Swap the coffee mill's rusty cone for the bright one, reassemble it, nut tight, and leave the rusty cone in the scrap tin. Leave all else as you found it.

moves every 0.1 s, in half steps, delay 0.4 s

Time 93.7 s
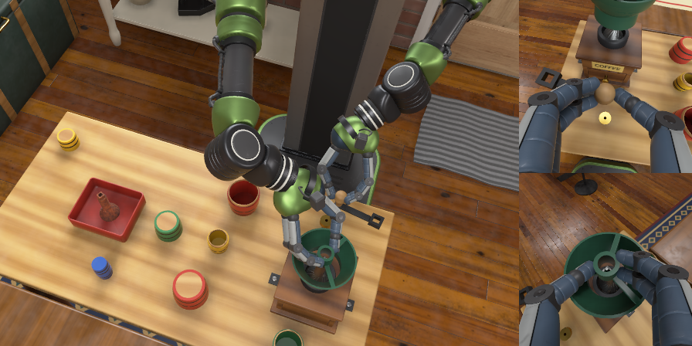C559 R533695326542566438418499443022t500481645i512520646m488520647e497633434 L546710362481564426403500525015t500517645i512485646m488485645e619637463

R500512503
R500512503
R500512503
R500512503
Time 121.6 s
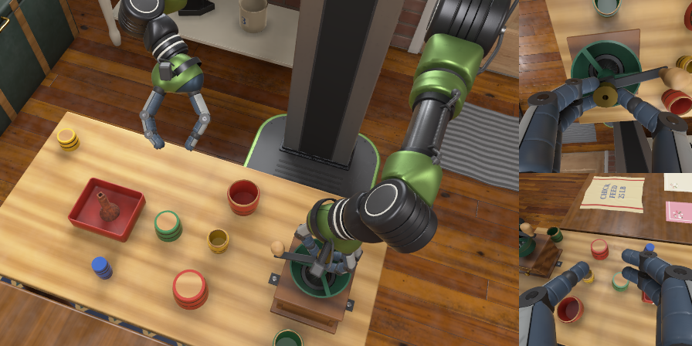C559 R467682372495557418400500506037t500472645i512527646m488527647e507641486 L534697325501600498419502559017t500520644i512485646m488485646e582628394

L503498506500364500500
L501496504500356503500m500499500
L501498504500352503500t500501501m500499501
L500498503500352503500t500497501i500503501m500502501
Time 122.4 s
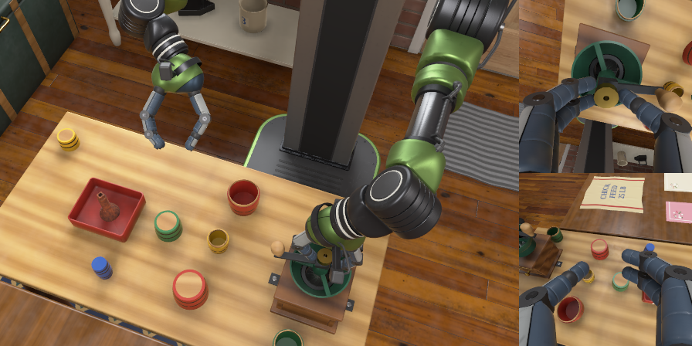C559 R467682372495557418400500506037t500472645i512527646m488527647e507641486 L534697325501600500400501505026t500524645i512481646m488481646e586633403

Lt500491496i500506497m500508497
Lt500493498i500505498m500506498
L501498501t500492498i500507498m500507498
Lt500493498
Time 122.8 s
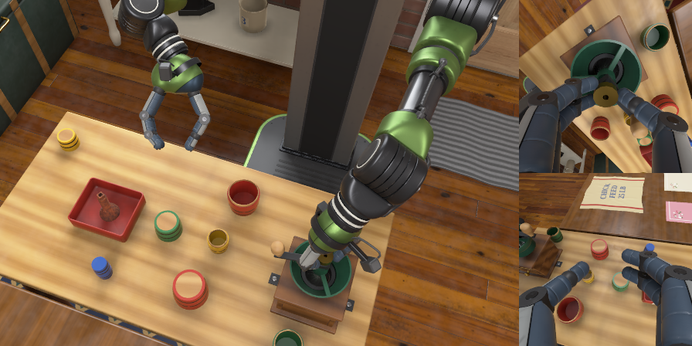C559 R467682372495557418400500506037t500472645i512527646m488527647e507641486 L534697325500600501420501440022t500522645i512483647m488483647e588637412

Lt500495499i500505499m500505499
hold
hold
hold
hold
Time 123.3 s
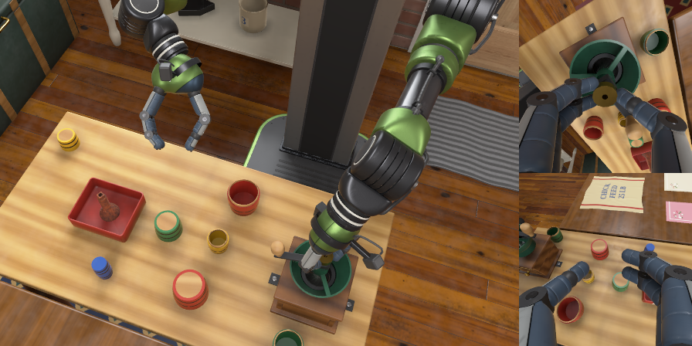C559 R467682372495557418400500506037t500472645i512527646m488527647e507641486 L534697325500600500423500436018t500519645i512484646m488484646e588637413

L503498503499546499500
L503498503499592499500
L501500501500630500500
L501500501501644501500t500492497i500505498m500505498
L501500501500648503500t500491497i500506498
L501498501500650503500t500490497m500506498
L501498501501650501500
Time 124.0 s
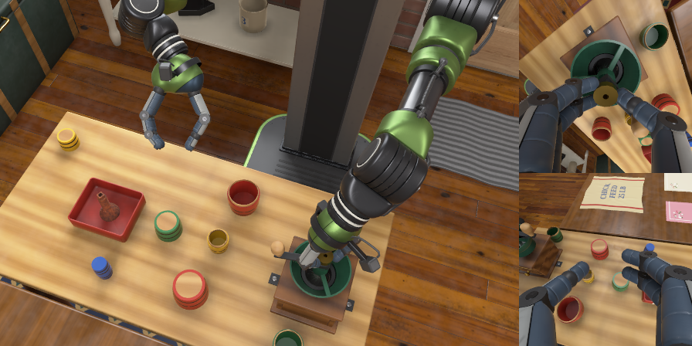C559 R467682372495557418400500506037t500472645i512527646m488527647e507641486 L534697325501600500412501452018t500520645i512484646m488485646e588637411

L500498500503644500500t500493497i500505498m500505498
L501498501503604500500t500498499i500502499m500502499
L501498501503550500500t500501500i500499500m500499500
L501498501501478501500t500502500i500497500m500498500
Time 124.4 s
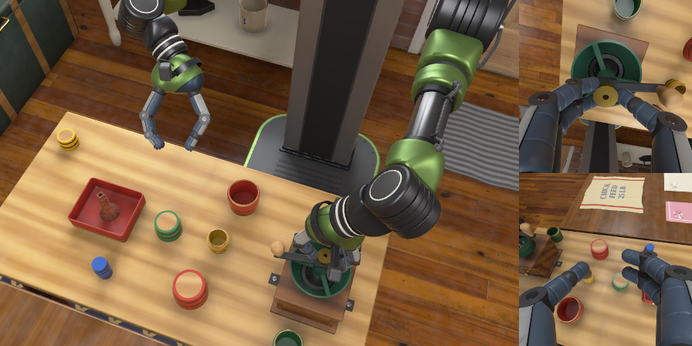C559 R467682372495557418400500506037t500472645i512527646m488527647e507641486 L534697325501600499402501519018t500520645i512484646m488485646e585632399

L501498501500418500500t500503500i500496500m500496500
L503498503501376501500
L501496504501358501500
L501496504500354503500t500501500
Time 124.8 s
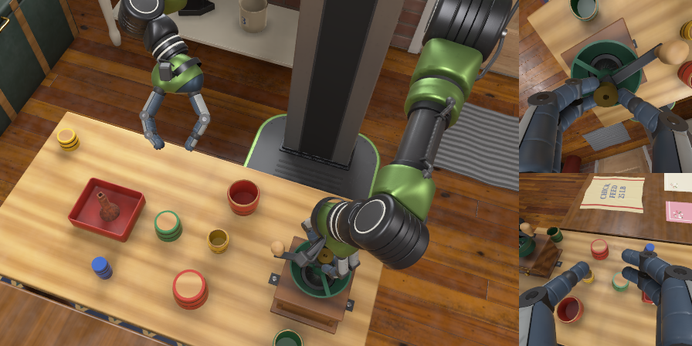C559 R467682372495557418400500506037t500472645i512527646m488527647e507641486 L534697325500600499440500580019t500521645i512484646m488485646e580625389

L500498506500352503500i500503500m500502500
L498498504500352503500t500498500i500501500m500501500
L497498503497360503500t500494499i500504499m500504499
L497496500497398503500t500501500i500499500m500499500
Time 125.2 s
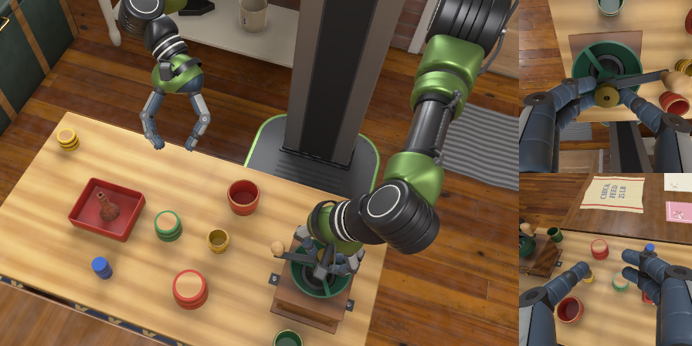C559 R467682372495557418400500506037t500472645i512527646m488527647e507641486 L534697325501600500411501546026t500524645i512481646m488482646e584631397

L499498501497452503500t500497499i500502499m500502499
L501498501499524501500t500494498i500505499m500505499
L503500503499584499500t500492497i500507498m500507498
L501500501499624499500t500493498
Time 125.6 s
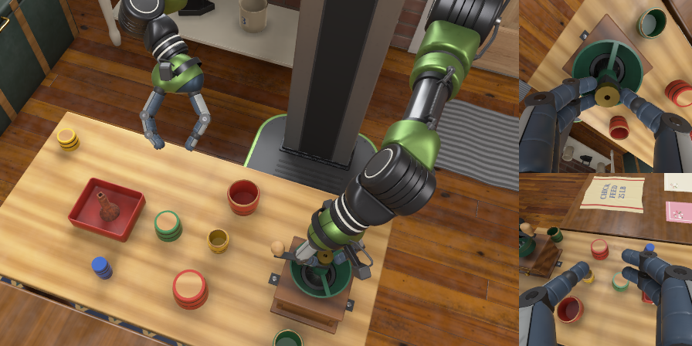C559 R467682372495557418400500506037t500472645i512527646m488527647e507641486 L535697325501600501410501457024t500523645i512482646m488483646e588636410

L500500500499642501500t500492498
L500500500500648503500i500504499
L500498500500650503500i500505499m500505499
L501498501501652501500
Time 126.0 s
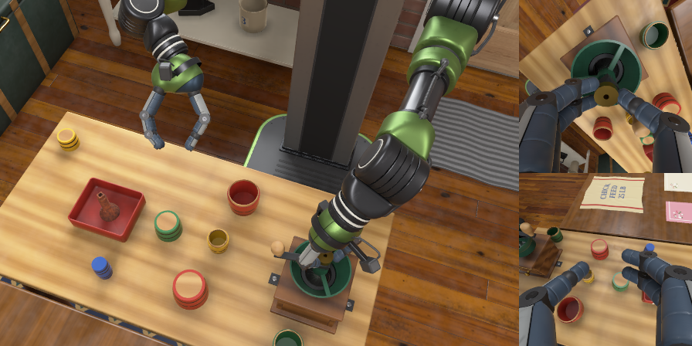C559 R467682372495557418400500506037t500472645i512527646m488527647e507641486 L534697325501600501412501453019t500521644i512485645m488485645e588637411

L500498503501644501500t500494499i500504499m500504499
L500498503503604500500t500498499i500501499m500501499
L500498503503550500500t500501500i500499500m500499500
L500500503503478500500t500502500i500498500m500498500
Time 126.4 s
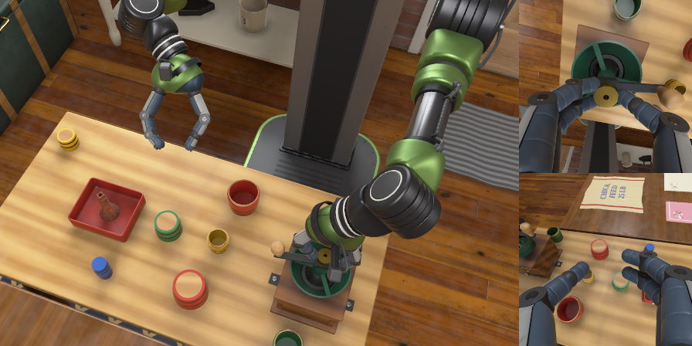C559 R467682372495557418400500506037t500472645i512527646m488527647e507641486 L534697325501600499404501529018t500520644i512485645m488485645e585632399

L501500501501418501500
L503498503501378501500
L501496504501360501500
L501496504500354503500
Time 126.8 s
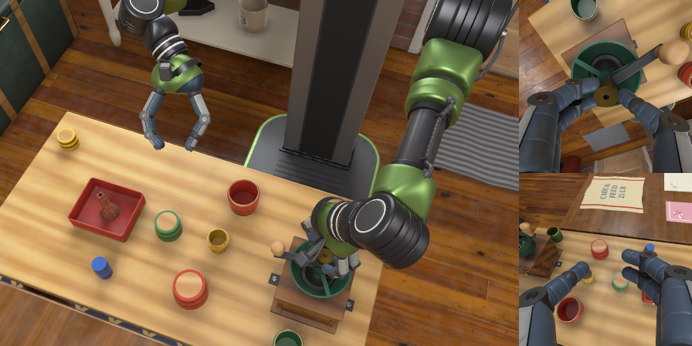C559 R467682372495557418400500506037t500472645i512527646m488527647e507641486 L534697325500600499439501580020t500521644i512485645m488484645e580625389

L501498504500352503500t500502501i500500501m500501501
L500498503500352503500t500498500i500501500m500501500
L499498501497360503500t500494499i500504499m500504499
L497496503497398503500t500489497i500507498m500507498
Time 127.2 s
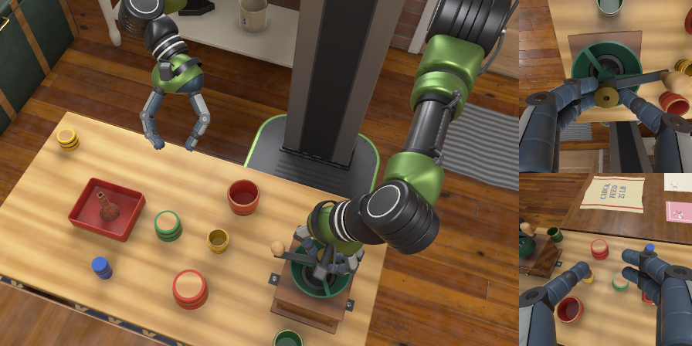C559 R467682372495557418400500506037t500472645i512527646m488527647e507641486 L534697325501600500407501537023t500523644i512483646m488483646e584631397

L497496503497452503500
L500498503499524501500i500506499m500508498
L501498501499584499500i500507498m500509497
L501498501499624499500
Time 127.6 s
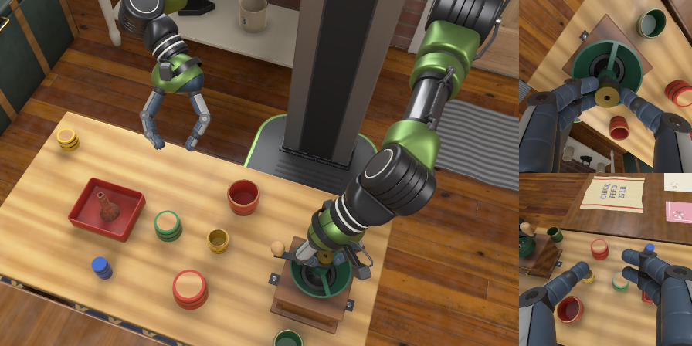C559 R467682372495557418400500506037t500472645i512527646m488527647e507641486 L535697325501600501410501457022t500523645i512484646m488484646e588636410

L500498500499642501500i500506498m500507498
L499498501500648503500t500491498i500505498
L499498501501648501500
L500498503501648501500
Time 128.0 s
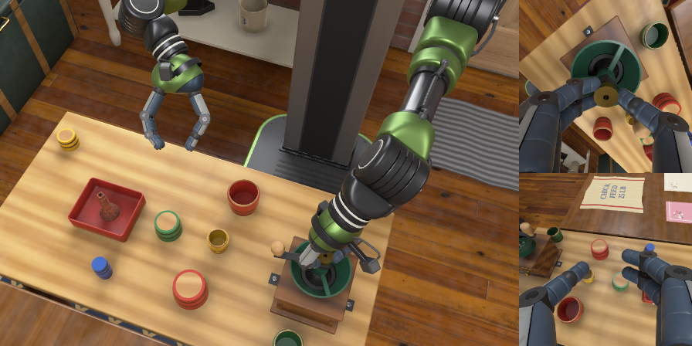C559 R467682372495557418400500506037t500472645i512527646m488527647e507641486 L534697325501600500412501453018t500521644i512486646m488485646e588637411

L500498503501642501500t500494498i500504498m500506498
L500498503503602500500t500498499i500502499m500502499
L500498503503550500500t500501500i500499500m500499500
L500498503503476500500t500502500i500498500m500498500
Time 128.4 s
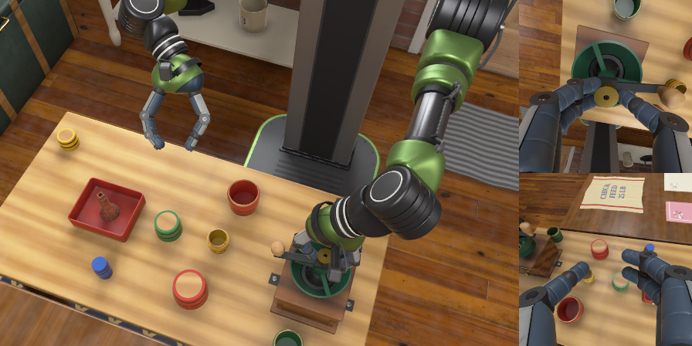C559 R467682372495557418400500506037t500472645i512527646m488527647e507641486 L534697325501600499405501530018t500521645i512486646m488485646e585632399

L503498503500416500500t500503500i500498500m500498500
L503498503500376500500
L501498504500360500500t500501500
L501498504500354503500t500498500i500496500m500497500
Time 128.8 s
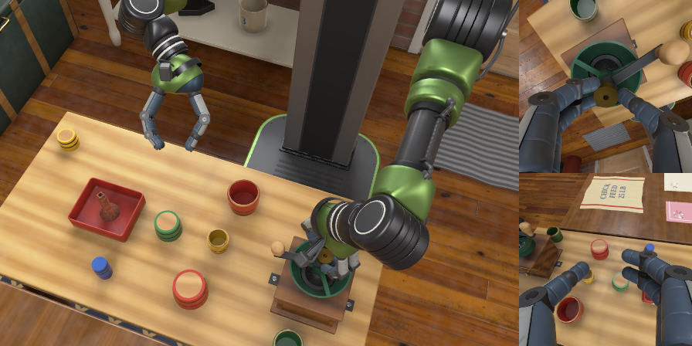C559 R467682372495557418400500506037t500472645i512527646m488527647e507641486 L534697325500600500440500580020t500522645i512485646m488484646e580625389

L500498503500352503500t500497501i500500501m500502501
L500498503498350504500t500497501i500501501
L499496501497358503500t500499500i500501500m500501500
L499496501496398504500t500496498i500503499m500503498
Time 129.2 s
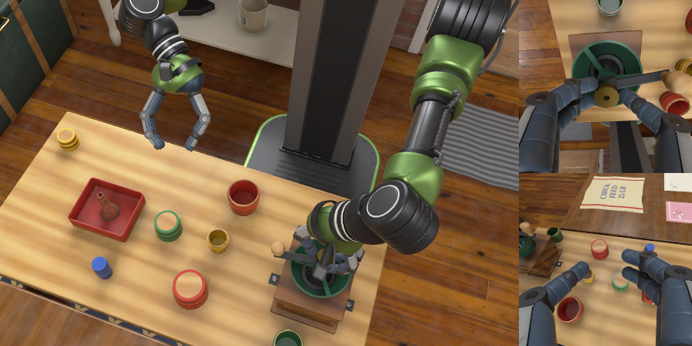C559 R467682372495557418400500506037t500472645i512527646m488527647e507641486 L534697325501600500411501546025t500524645i512483646m488482646e584631397

Lt500491496i500506497m500506497
hold
Lt500491497i500506498m500507498
Lm500507498
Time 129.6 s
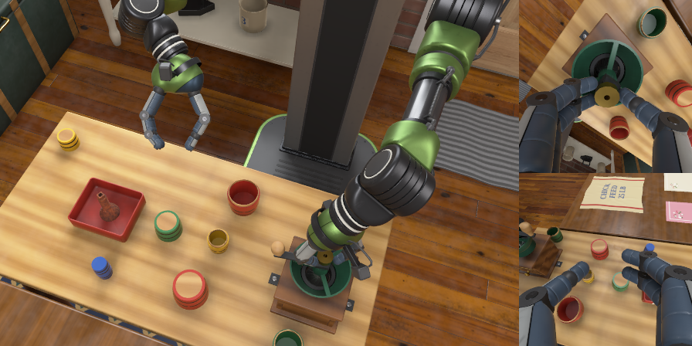C559 R467682372495557418400500506037t500472645i512527646m488527647e507641486 L534697325501600502410502457023t500523646i512483647m488483647e588636410

Lt500492498
hold
hold
L501498501500542500500
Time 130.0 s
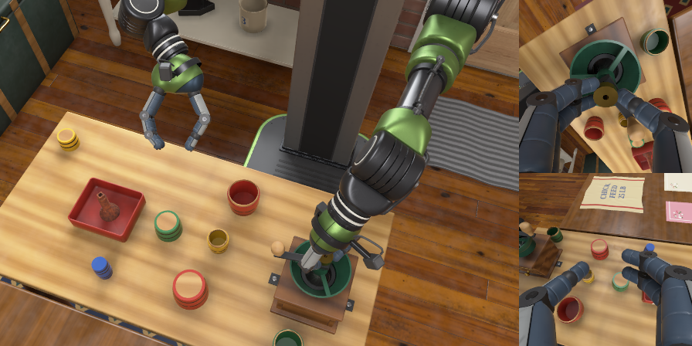C559 R467682372495557418400500506037t500472645i512527646m488527647e507641486 L534697325499600500423500437019t500520644i512485645m488484646e588637413

L501498501501586499500
L501498501500624500500
L501498501500642500500
L501498501499648501500
L501498501500650503500
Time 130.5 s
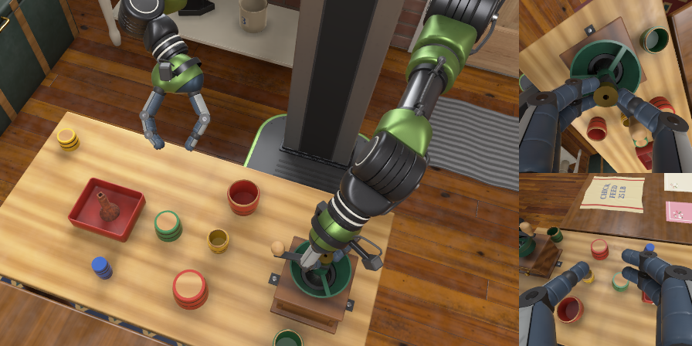C559 R467682372495557418400500506037t500472645i512527646m488527647e507641486 L534697325500600500417500445019t500521645i512485645m488484646e588637413

L501500501501650501500
L501498501503646500500t500493498i500504499m500505498
L500498503503608500500t500497499i500502499m500502499
L500496503503558500500t500501500i500499500m500499500
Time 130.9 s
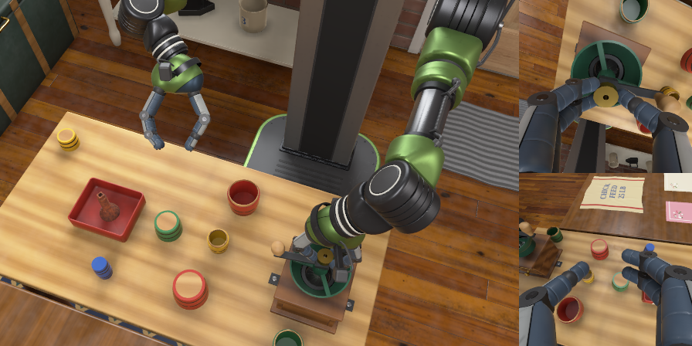C559 R467682372495557418400500506037t500472645i512527646m488527647e507641486 L534697325501600499402501518019t500521645i512485645m488484646e586634403

L501498501503484500500t500502500i500498500m500498500
L501498501500422500500t500502500i500498500
L503498503500378500500m500499500
L503498506501360501500
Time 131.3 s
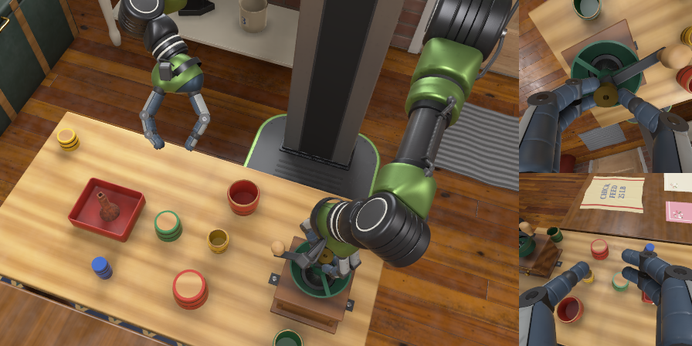C559 R467682372495557418400500506037t500472645i512527646m488527647e507641486 L534697325500600499434501575019t500521645i512485645m488484646e580626390

L501496504500354503500
L500496503500352503500t500502501i500501501m500502501
L500498503498352504500t500498500i500500501m500501500
L497498503498358504500t500494499i500503500m500503499
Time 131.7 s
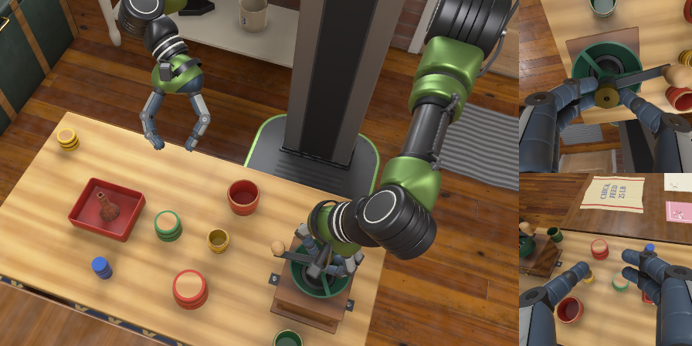C559 R467682372495557418400500506037t500472645i512527646m488527647e507641486 L534697324501600499412501548024t500524645i512483645m488482646e582628394

L497496503496394504500t500489497i500507498m500507498
L499496501497444503500t500489497
L501498501497516500500i500507498m500507498
L501498501499578499500t500491497m500508497
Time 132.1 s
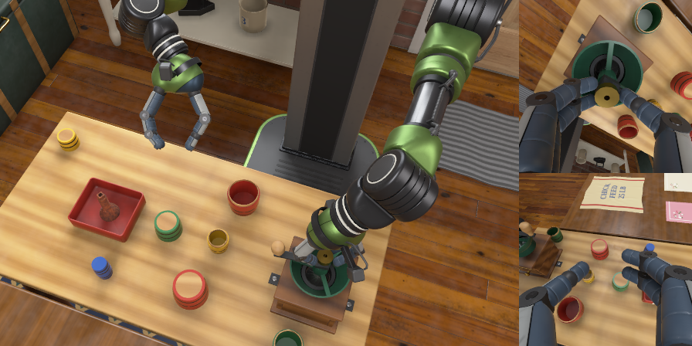C559 R467682372495557418400500506037t500472645i512527646m488527647e507641486 L535697325501600501405501468024t500524645i512483646m488483646e587635407

L501498501499622499500
L501498501500642500500m500507498
L501498501500648503500
L500498500500650503500
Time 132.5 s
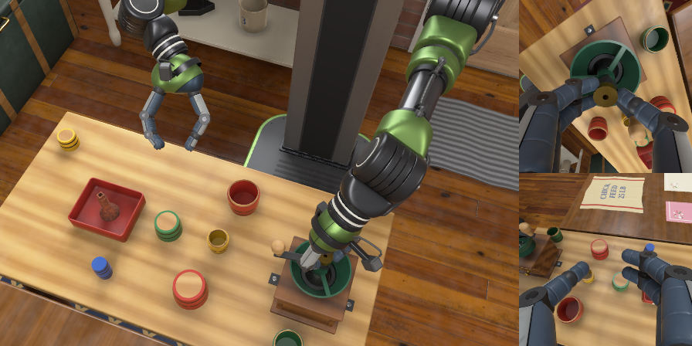C559 R467682372495557418400500506037t500472645i512527646m488527647e507641486 L534697325500600500416500445019t500521645i512484646m488484646e588637412

L500498500501652501500
L500498500501646501500t500492497i500505498m500505498
L500498503503610500500t500497499i500502499m500502499
L500498503504558502500t500501500i500499500m500499500
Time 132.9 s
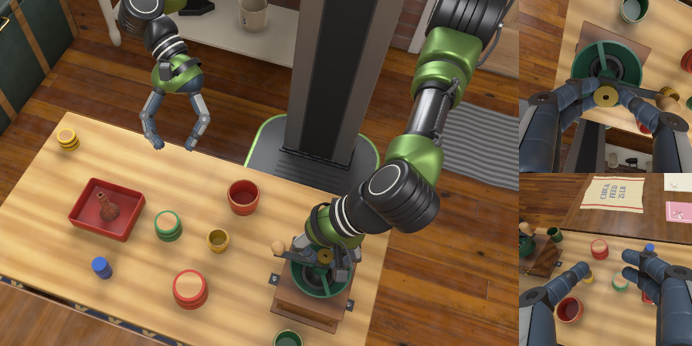C559 R467682372495557418400500506037t500472645i512527646m488527647e507641486 L534697325501600499401501517019t500521645i512485646m488485646e586634403

L500498503503486500500t500502500i500498500m500498500
L503498503501422501500t500502500i500498500m500498500
L503498503501380501500i500498500
L503496506501360501500t500501500m500499500
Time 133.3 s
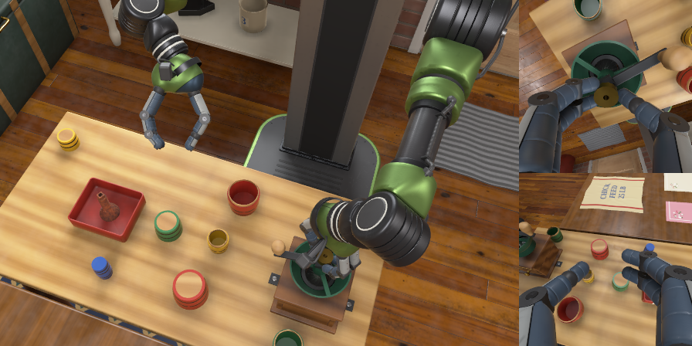C559 R467682372495557418400500506037t500472645i512527646m488527647e507641486 L534697325500600499437501578020t500522645i512484646m488485646e580626390

L501496504500354503500t500499500
L500496506500352503500t500498501i500502501m500501501
L498498504500352503500t500497501
L499498501497358503500t500499500i500501500m500501500
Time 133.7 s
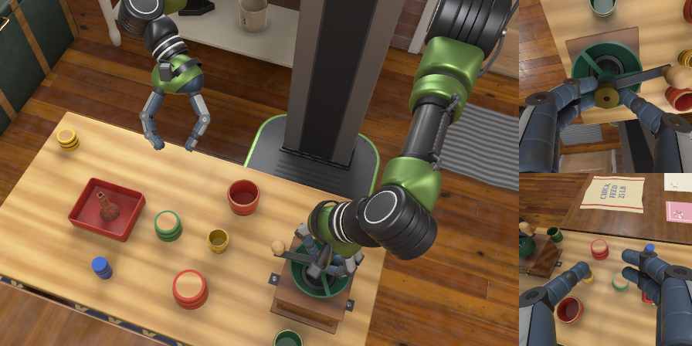C559 R467682372495557418400500506037t500472645i512527646m488527647e507641486 L534697324501600499417501556024t500524645i512482646m488482646e583628394

L497498500497394503500t500496498i500503498m500503499
L499496501497444503500t500492496i500506497m500506497
L499496501499514501500t500492497
L501498501497574500500t500491498i500508498m500507498
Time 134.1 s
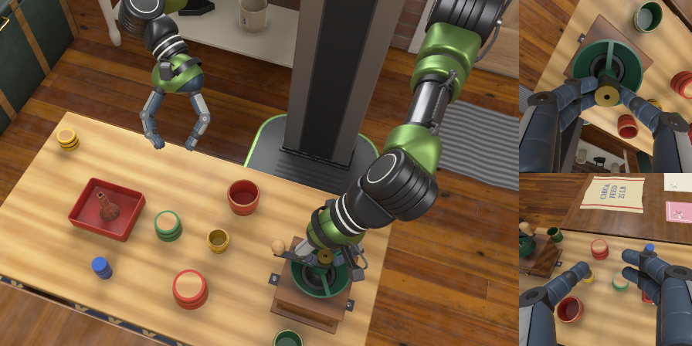C559 R467682372495557418400500506037t500472645i512527646m488527647e507641486 L534697325501600501405501468023t500523646i512483647m488483647e587635407

L501498501499618499500t500492498
L501498501499638501500
L500498500500646503500
L500498500501650501500
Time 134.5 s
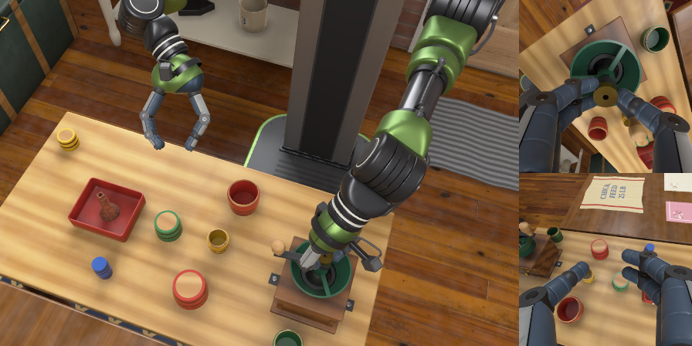C559 R467682372495557418400500506037t500472645i512527646m488527647e507641486 L534697325500600501417500445020t500521644i512484646m488485645e588637412

L500498500501650501500
L499498501501648501500t500493498i500506498m500504499
L500498503503612500500t500497499i500502499m500502499
L500498503503564500500t500501500i500499500m500499500
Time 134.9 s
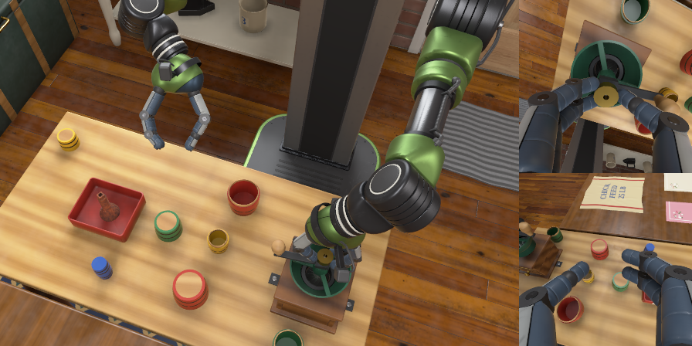C559 R467682372495557418400500506037t500472645i512527646m488527647e507641486 L534697325501600499401501515019t500521645i512484646m488486646e586634403

L500498503503492500500t500502500i500498500m500498500
L501498501501428501500t500503500i500498500m500498500
L503498503500382500500t500502500
L504498504501362501500
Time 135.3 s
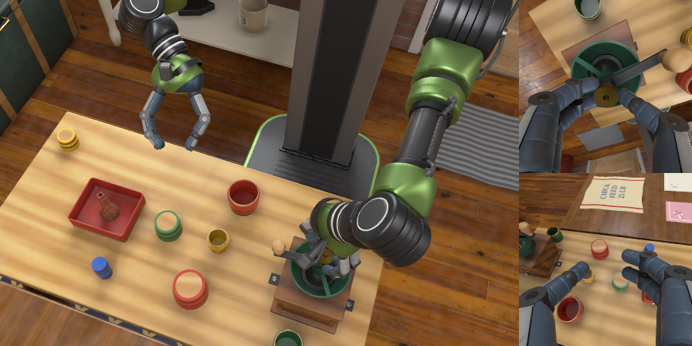C559 R467682372495557418400500506037t500472645i512527646m488527647e507641486 L534697325500600499437501578020t500521645i512484646m488485646e580626390

L503496506501354501500t500499500
L500496506500352503500t500499501i500502500m500501501
L498498504499352501500t500497501
L497498503497354503500t500499500i500501500m500499500
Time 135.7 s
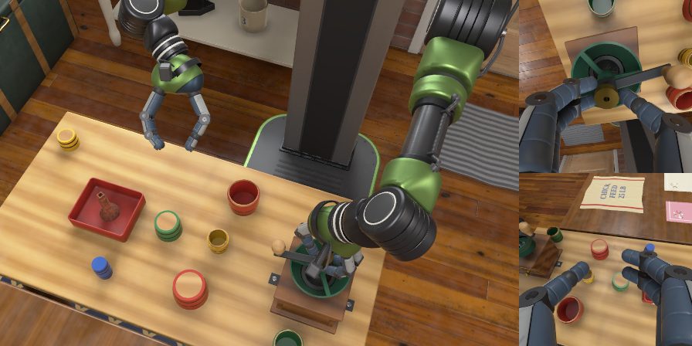C559 R467682372495557418400500506037t500472645i512527646m488527647e507641486 L534697324501600500413501550025t500524645i512482646m488483646e582628393

L497496500496390504500t500497499i500502499m500502499
L497496500496436504500t500493497i500505498m500505498
Lt500489497i500509498m500509498
Lt500491497i500509497
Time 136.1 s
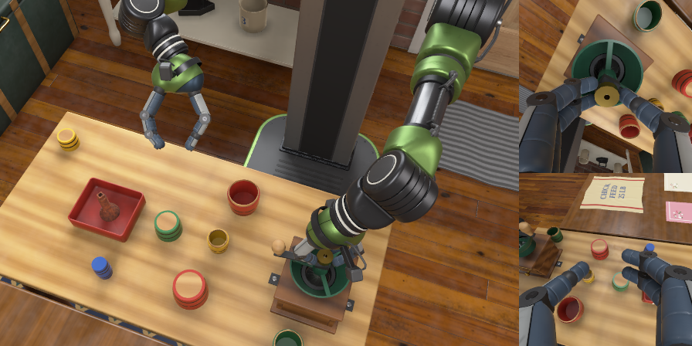C559 R467682372495557418400500506037t500472645i512527646m488527647e507641486 L534697325501600501402502480024t500524646i512483646m488483647e587635406

Lt500495499i500506498m500505499
Lt500496499
hold
Lt500494498i500507498m500506498
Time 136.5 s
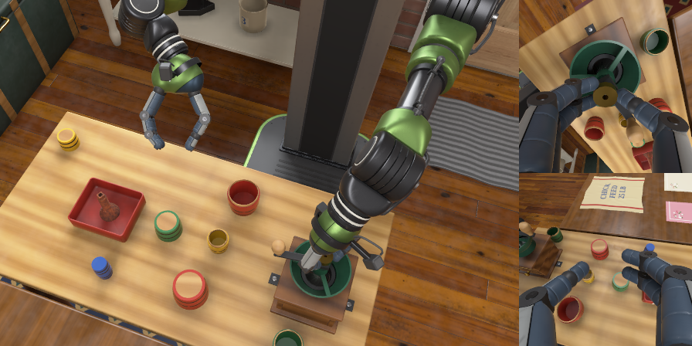C559 R467682372495557418400500506037t500472645i512527646m488527647e507641486 L534697325499600500422500437019t500520644i512484646m488485646e588637413

L501498501500516500500t500493497i500508497m500507497
L501500501500556500500t500492497i500509497
L501500501500598500500t500496499i500506498m500504498
L501498501499628499500m500504499
L501498501500642500500m500503499
L499498501500646500500t500494498m500504499
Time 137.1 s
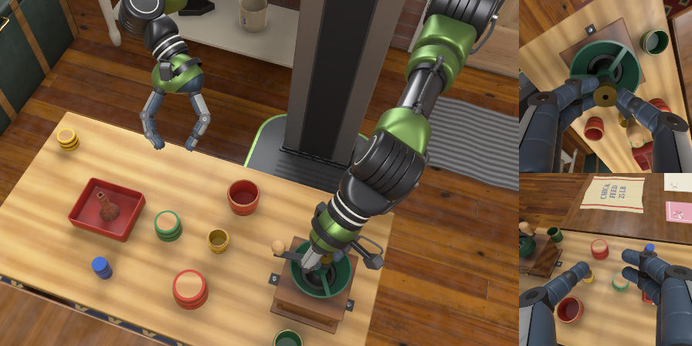C559 R467682372495557418400500506037t500472645i512527646m488527647e507641486 L534697325500600500422500437019t500520645i512484646m488485646e588637413

L499498501501648501500t500493498i500506498
L499498501501648501500t500492497i500507497m500505498
L499498501501636501500t500495499i500505499m500504499
L500498503503594500500t500499500i500501500m500501500
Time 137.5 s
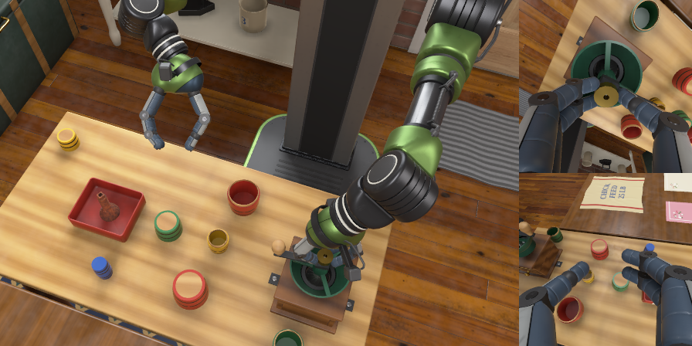C559 R467682372495557418400500506037t500472645i512527646m488527647e507641486 L534697325501600500400501494019t500521645i512485646m488486646e587635405

L500498503503536500500t500501500i500499500m500499500
L500498503501464499500t500503500i500497500m500498500
L501498501500406500500m500498500
L503498503500372500500
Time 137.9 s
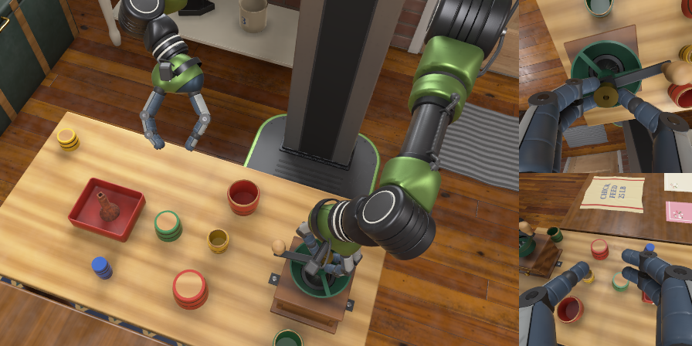C559 R467682372495557418400500506037t500472645i512527646m488527647e507641486 L534697325500600499427501568018t500521644i512485646m488486646e581627392

L501498504500356503500
L501498504500352503500
L500498503500350503500t500497501i500502500m500501500
L500498503500352503500
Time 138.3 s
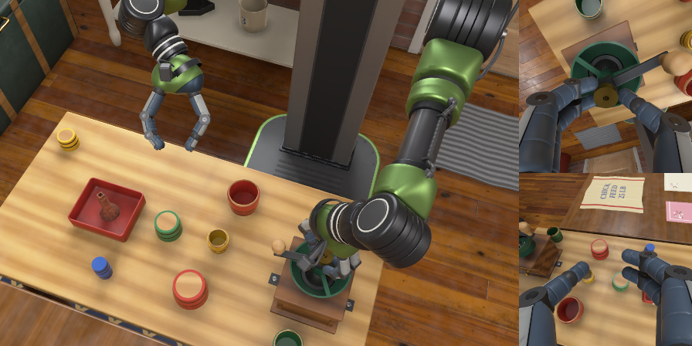C559 R467682372495557418400500506037t500472645i512527646m488527647e507641486 L534697325500600499426501567023t500523645i512482646m488483646e581627392

L499496501497366503500t500501500i500499500m500499500
L499496501496408504500t500498499i500501500m500501500
L499496501496464501500t500493497i500506498m500506498
L499498501497534500500t500489497i500509498m500509498
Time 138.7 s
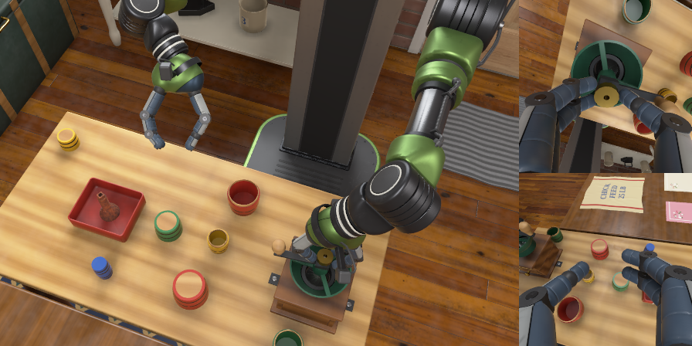C559 R467682372495557418400500506037t500472645i512527646m488527647e507641486 L534697325501600501400501493024t500523645i512482646m488483646e587634405

L501500501499590499500t500494499i500506499m500505499
L501500501500626500500t500495499
L500500500499642501500
L500500500500646503500t500493498i500505498m500504499
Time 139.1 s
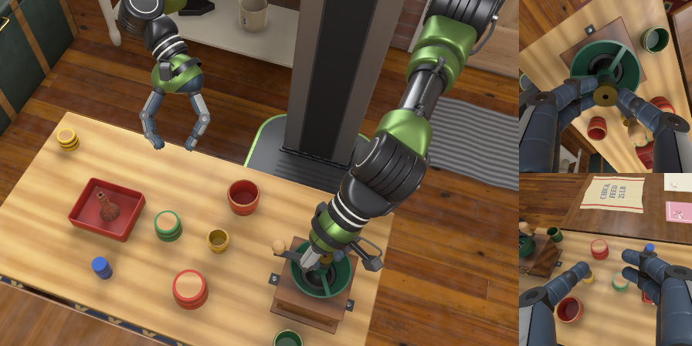C559 R467682372495557418400500506037t500472645i512527646m488527647e507641486 L534697325500600500421500439021t500521645i512483646m488484646e588637412

L500500500501648501500t500492498i500506498m500505499
L500500500501650501500t500492497i500507497m500506498
L499500501503640500500t500494498i500504498m500504498
L500498503503598500500t500498500i500501500m500501500
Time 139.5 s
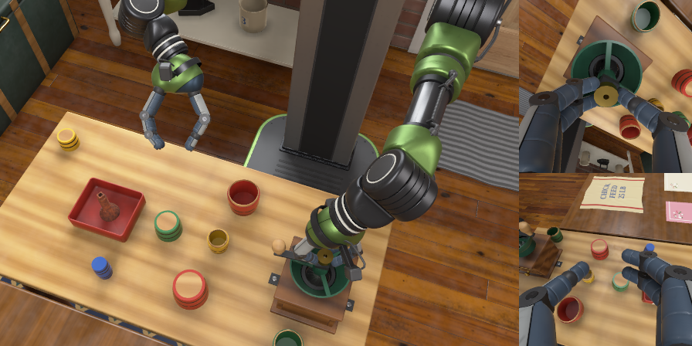C559 R467682372495557418400500506037t500472645i512527646m488527647e507641486 L534697325501600500402501482018t500521645i512485646m488486646e587635405

L500498503503542500500t500501500i500499500m500499500
L501500501500470500500t500503500i500498500m500498500
L501500501500412500500t500503500i500497500m500497500
L503498503500374500500
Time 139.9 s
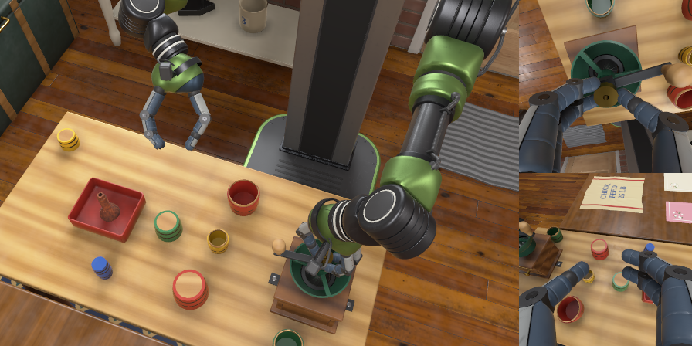C559 R467682372495557418400500506037t500472645i512527646m488527647e507641486 L534697325500600499426501567018t500520644i512485646m488486646e581627392

L501496504501358501500t500501500
L501496504500352503500
L501498504500352503500t500497501i500502501m500502501
L500498503500352503500i500502501
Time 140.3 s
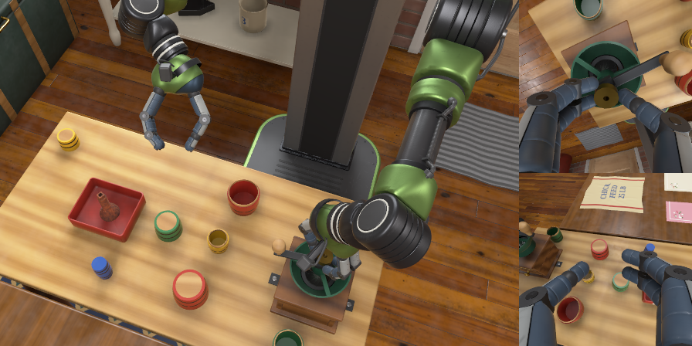C559 R467682372495557418400500506037t500472645i512527646m488527647e507641486 L534697325500600499432500573022t500523645i512484646m488483646e581627391

L499498501498362504500t500496500i500502500
L499496501497404503500t500498499i500502499m500501499
L499498501496458501500t500495498i500504498m500504498
L499498501497528500500t500492497i500507497m500507497
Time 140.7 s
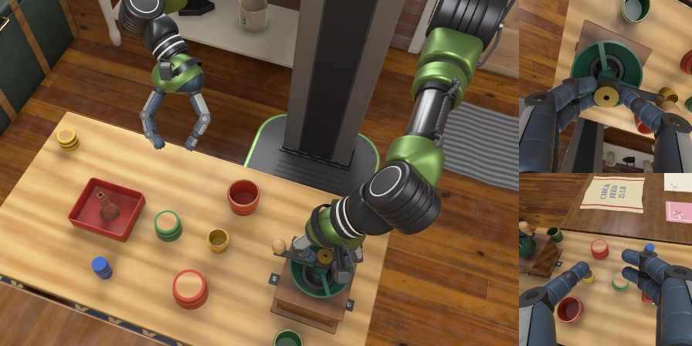C559 R467682372495557418400500506037t500472645i512527646m488527647e507641486 L534698325501600501400501495025t500523645i512482647m488482646e586634404

L501500501497584500500t500492497
L501498501500622500500t500491497i500508497m500507498
L500498500500640500500i500507498
L500498500501648501500
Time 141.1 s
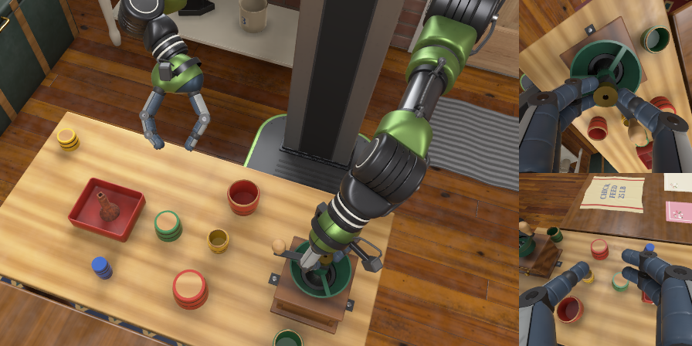C559 R467682372495557418400500506037t500472645i512527646m488527647e507641486 L534697325500600501421500439020t500521645i512484647m488484646e588637412

L500498500500650503500
L501498501501650501500
L500498503501642501500t500494498i500505498m500505498
L500498503503604500500t500498500i500502500m500502500
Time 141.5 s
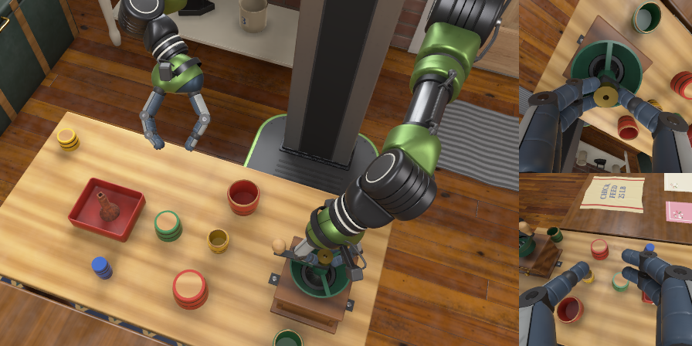C559 R467682372495557418400500506037t500472645i512527646m488527647e507641486 L534698325501600500401501489018t500520644i512485646m488485646e587635406

L500498503503552500500t500501500i500499500m500499500
L501498501503478500500t500502500i500498500m500498500
L501498501501418501500t500503500i500497500m500497500
L503498503501376501500t500502500
